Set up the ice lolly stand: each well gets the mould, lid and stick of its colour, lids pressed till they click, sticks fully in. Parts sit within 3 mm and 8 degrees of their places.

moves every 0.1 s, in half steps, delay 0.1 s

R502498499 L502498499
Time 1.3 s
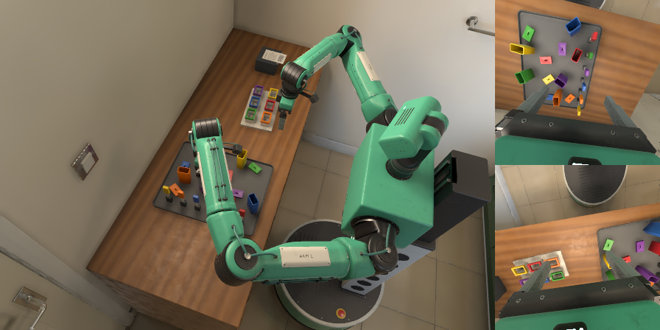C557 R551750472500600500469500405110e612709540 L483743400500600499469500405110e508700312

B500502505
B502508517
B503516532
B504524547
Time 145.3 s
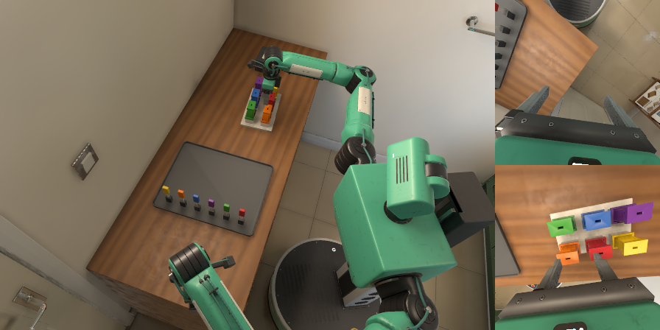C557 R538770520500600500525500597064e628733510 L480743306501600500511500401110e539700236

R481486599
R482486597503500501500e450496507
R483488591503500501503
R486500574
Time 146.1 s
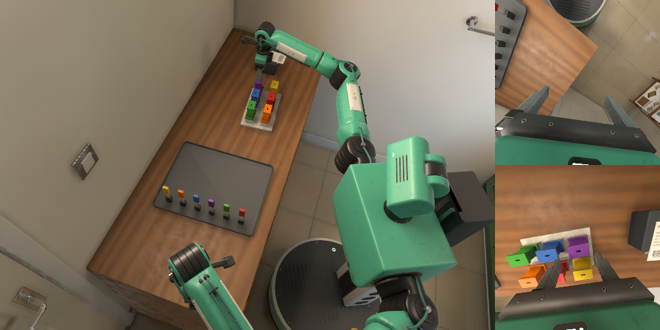C557 R532770554500600499525501597067e613730512 L479743307501600500511500401110e539700235

R502510499
hold
hold
R504498498
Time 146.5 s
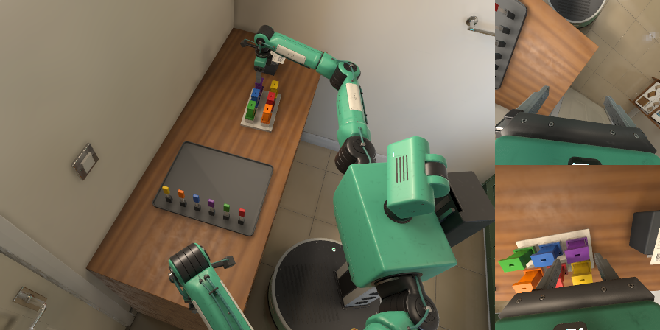C557 R532773554500600500525500597067e613730512 L480743306501600500511500401110e539700235

hold
hold
hold
R501516497
R503532496501500502500
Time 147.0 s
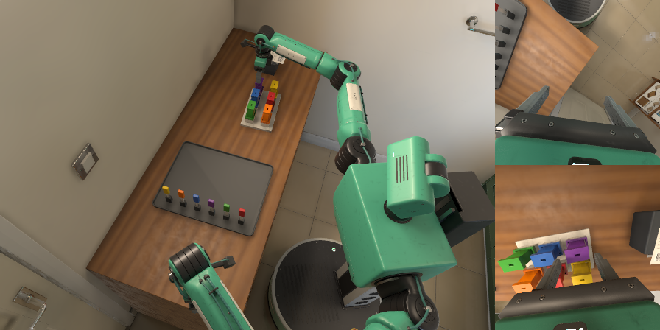C557 R532773554500600500525500597067e614730512 L480743307501600500511500401110e539700235

R504538498
R504532498e497508499
R502518499
R501504497
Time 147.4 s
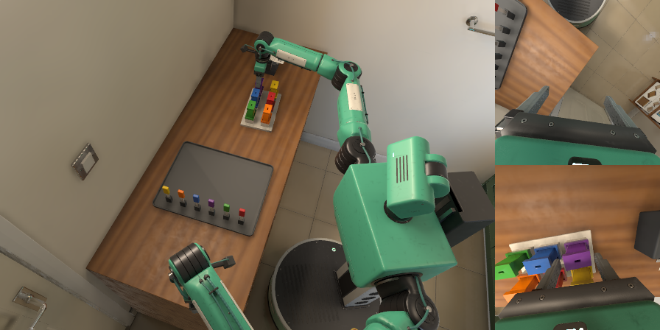C557 R532781554500600500525500597067e615731512 L480743307501600500511500401110e539700235

hold
R504498498500500500460
R502498499500500500460
R502496499500500500460
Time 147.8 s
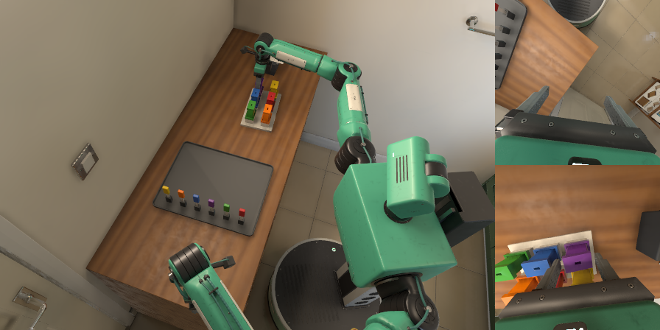C557 R532782554500600500525500597064e615731512 L480743306501600500511500401110e539700235

R502496499500500500490
R504498498500500500490
R503498496500500500490
hold
hold
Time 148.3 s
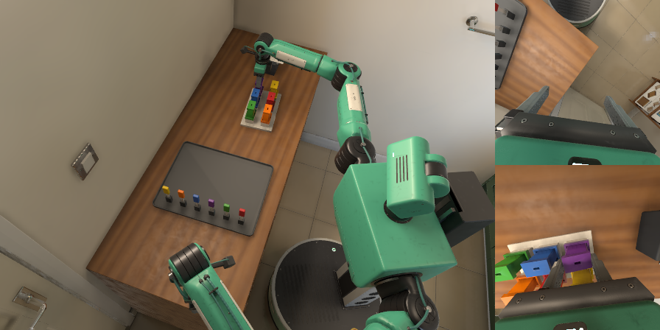C557 R532782554500600500525500597051e615731512 L480743306501600500511500401110e539700235

hold
R502496499
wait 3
R502476499
R502458499499500498500
R501462497
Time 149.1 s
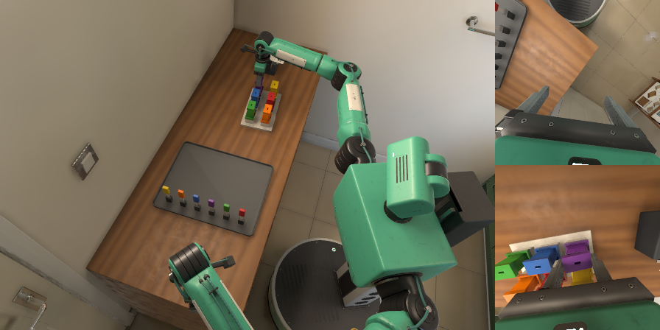C557 R532779554500600500525500597051e615731512 L480743307501600500511500401110e539700235

R501480497501500497500
hold
R504500498
hold
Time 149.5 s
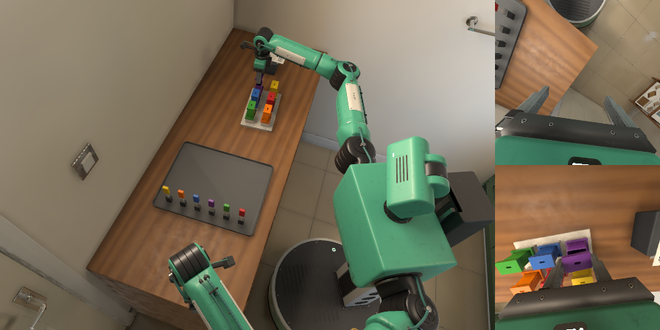C557 R531776554501600500525500597051e613730512 L480743306501600500511500401110e539700235

hold
hold
R504510498
R504520498
R502518499
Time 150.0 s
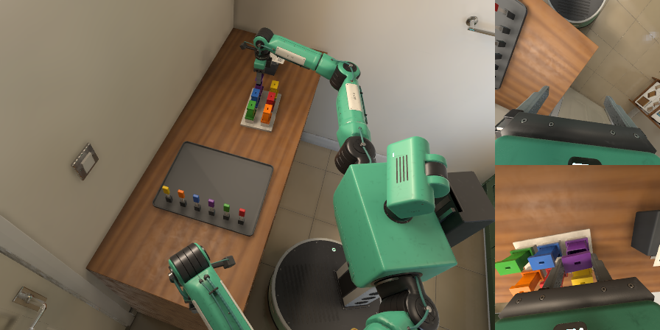C557 R532777554501600500525500597051e614730512 L480743306501600500511500401110e539700235

R501506497
R501500497
hold
R502498499
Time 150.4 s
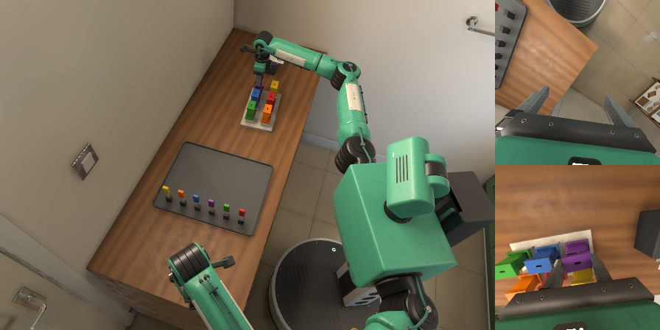C557 R532780554501600500525500597051e614730512 L480743306501600500511500401110e539700235

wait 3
R502500499
R502504499498500501500
R502508499
R503510496
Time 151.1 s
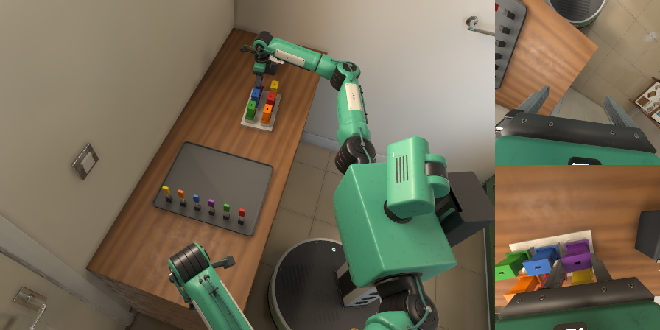C557 R532781554501600499525501597051e614730512 L480743306501600500511500401110e539700235

R503512496
R504512498
R502516499
R502520499
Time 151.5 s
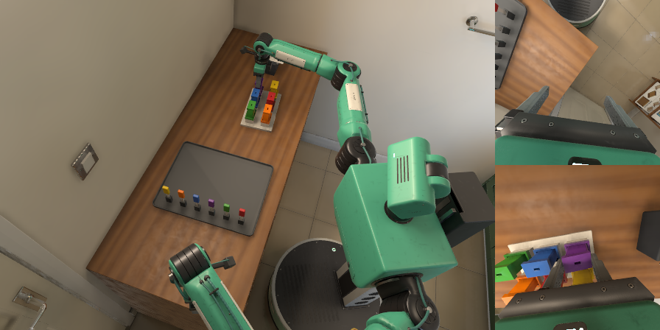C557 R532782554500600499525501597051e614730512 L480743306501600500511500401110e539700236

R502522499
hold
R503524501
hold
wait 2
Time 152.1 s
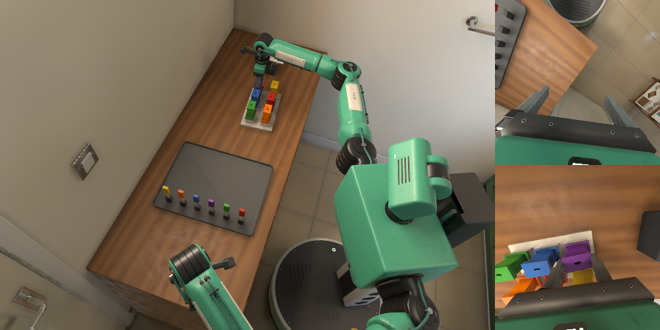C557 R532782554500600499525501597051e613730512 L480743306501600500511500401110e539700236

R503526501
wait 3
R502510499
R502492499
R502468499
R504450498503500501500e496504500
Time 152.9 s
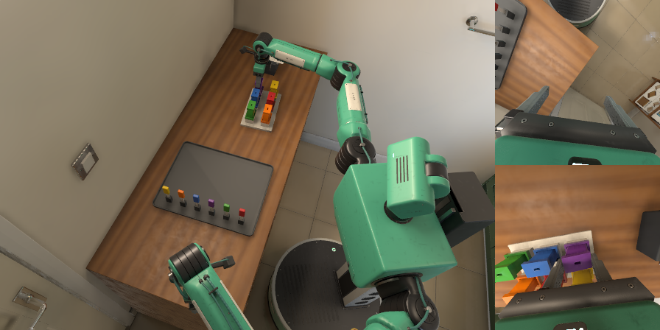C557 R531781554501600499525501597051e613730512 L479743307501600500511499401110e539700236

R504458496
hold
R502498499
R502504499
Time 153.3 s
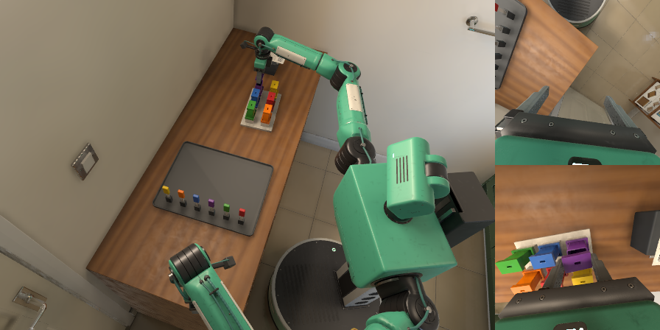C557 R532775554501600500525500597051e614731512 L480743306501600500511500401110e539700235

hold
hold
hold
hold
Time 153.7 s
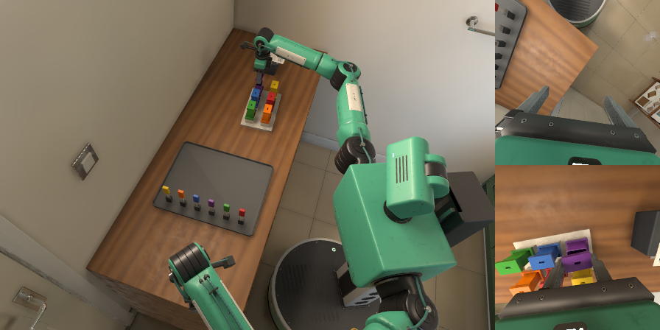C557 R532776554501600500525500597051e614731512 L480743306501600500511500401110e539700236

R502510499
R503522496
R504520498
R504508498
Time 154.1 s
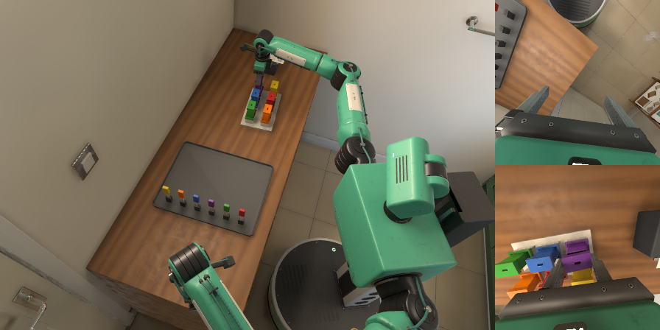C557 R532779554501600500525500597051e614731512 L480743307501600500511500401110e539700236

R504500498
hold
R501498497
hold
hold
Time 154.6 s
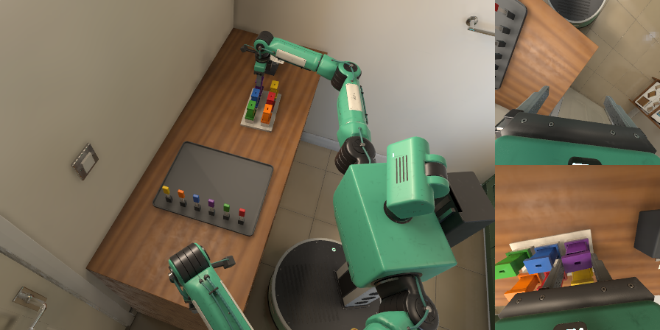C557 R532780554501600500525500597051e614731512 L480743307501600500511500401110e539700236

hold
R502502499498500501500
R502506499
R502508499
R501508497
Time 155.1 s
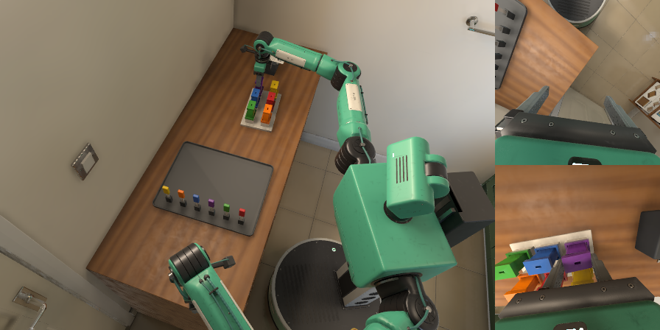C557 R532781554500600499525501597051e614730512 L480743306501600500511500401110e539700236

R503514496
R504520498
R503516501
R503520501
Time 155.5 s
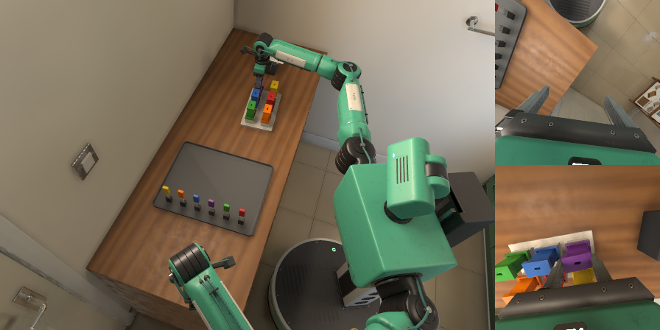C557 R532782554500600499525501597051e614730512 L480743306501600500511500401110e539700236

R503522501
R503524501
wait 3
R503526501
hold
R503528501
hold
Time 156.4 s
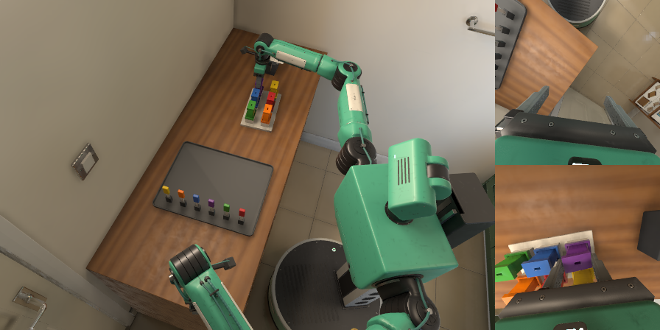C557 R532782554499600500525501597052e614730512 L480743306501600500511500401110e539700236

hold
R503510501
R503492501
R502468499501500497500
R503448496501500497500
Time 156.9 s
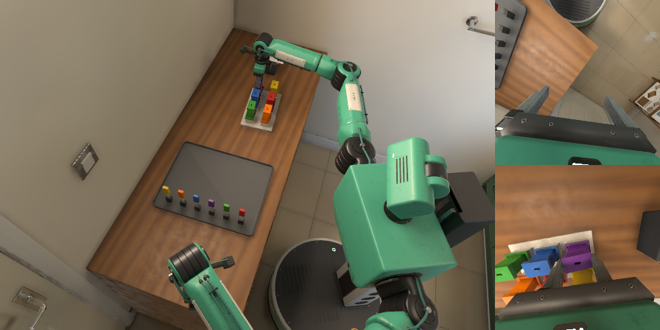C557 R531782554501600499525501597051e614730512 L479743307501600500511499401110e539701236

R504458496
hold
R502498499
R502502499
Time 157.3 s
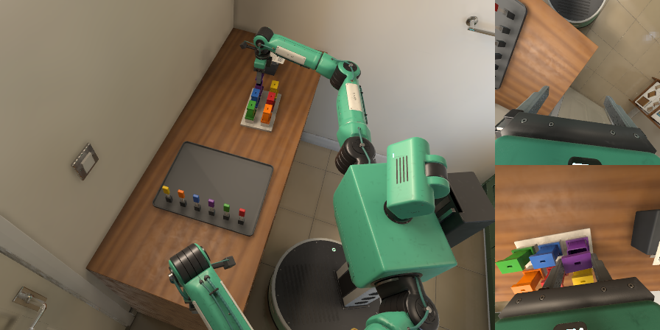C557 R532775554502600500525500597051e613730512 L480743306501600500511500401110e539700235

R502502499e493506499
hold
hold
hold
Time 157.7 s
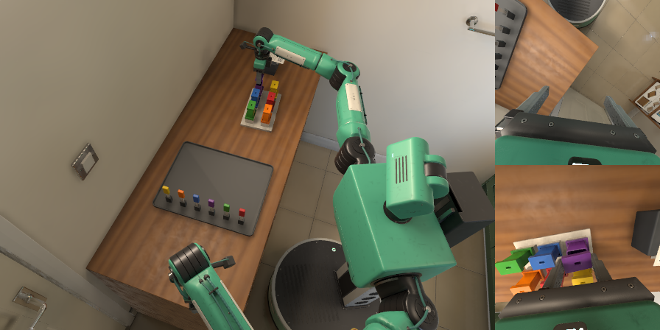C557 R532776554502600499525500597051e613731512 L480743307501600500511500401110e539701236

R504510498
R504522498
R504518498
R502508499
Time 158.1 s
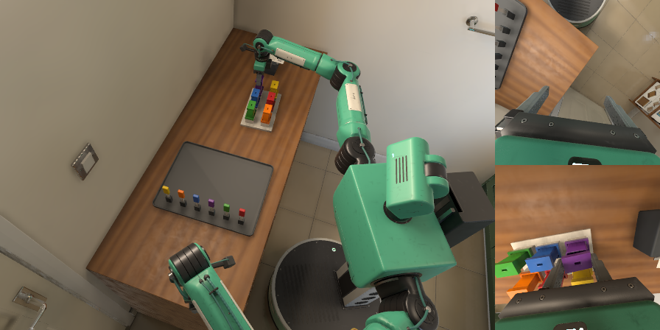C557 R532779554502600500525500597051e613730512 L480743306501600500511500401110e539701236

hold
hold
R501498497
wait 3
R503500496
R503504496
